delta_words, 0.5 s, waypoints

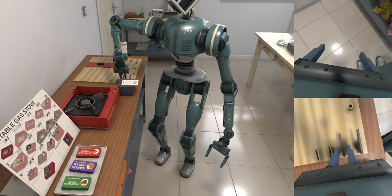R -188 773 1535, 4 91 41, 99 0 -11, 24. L 439 1150 1043, -41 84 -34, -61 2 79, 110. Base. Camera 1618, 0 53 85, 100 1 0

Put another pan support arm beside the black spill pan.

R right 0 tipaway 0 close 24 L right 0 B500500500
